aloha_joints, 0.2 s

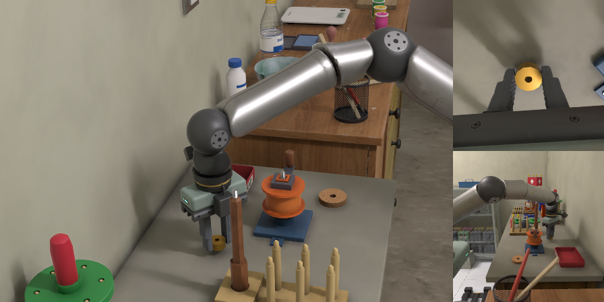R joints 21 59 65 78 -53 76 -93, 636 145 789, 0 0 -100, -66 -75 0, 30. Torso joints 344. Camera 293 1104 1518, 27 -84 -47, -96 -28 -5
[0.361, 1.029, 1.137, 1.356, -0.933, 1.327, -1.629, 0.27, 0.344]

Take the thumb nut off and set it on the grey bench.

[0.360, 1.038, 1.128, 1.365, -0.940, 1.310, -1.625, 0.00, 0.344]
